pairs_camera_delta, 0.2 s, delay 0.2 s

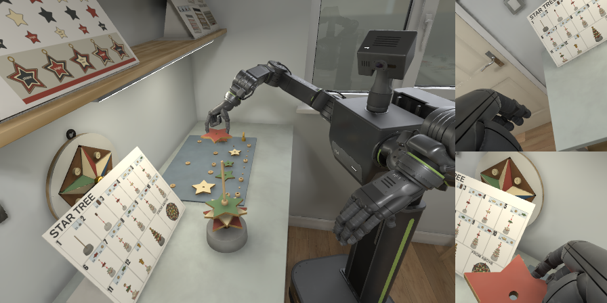R -37 -71 974, 0 100 6, -99 -1 12, 38, tips 12 5 105, 13 73 105, 6 38 53, -8 35 47, -18 35 43. L 240 132 472, 5 87 49, 99 -11 11, 81, tips 13 10 103, 18 -89 104, 3 -90 105, -11 -90 102, -24 -88 86. Base. Camera 704, -5 -87 -49

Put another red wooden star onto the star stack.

R: position x=+7 y=+4 z=-117 rotation rx=-1.2 ry=-6.9 rz=-3.7 grip=-15 thumb thumb_x=+1 thumb_y=+16 thumb_z=-1 index index_x=+1 index_y=-16 index_z=-1 middle middle_x=+0 middle_y=+0 middle_z=+0 ring ring_x=+0 ring_y=+0 ring_z=+0 little little_x=+0 little_y=+0 little_z=+0 | L: position x=+0 y=+0 z=+0 rotation rx=+0.1 ry=+0.0 rz=+0.0 | base forward=+0 left=+0 turn_left=+0.0
